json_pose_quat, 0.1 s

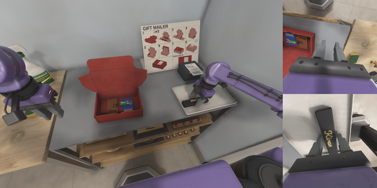R 424 -392 26, -1 10 -99, -100 -3 1, 50. L 378 240 197, 0 0 -100, 0 100 0, 29. Base. Head -12 51. Camera 125 -17 548, 61 -13 -78, -21 -98 0
{"right": {"position": [0.424, -0.392, 0.026], "rotation": [0.034, -0.716, 0.696, 0.039], "gripper": 0.050}, "left": {"position": [0.378, 0.240, 0.197], "rotation": [0.001, 0.001, 1.000, -0.002], "gripper": 0.029}, "base": [0.000, 0.000, 0.000], "head": [-0.214, 0.892]}

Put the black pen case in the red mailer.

{"right": {"position": [0.424, -0.392, 0.019], "rotation": [0.036, -0.716, 0.697, 0.037]}, "head": [-0.212, 0.892]}
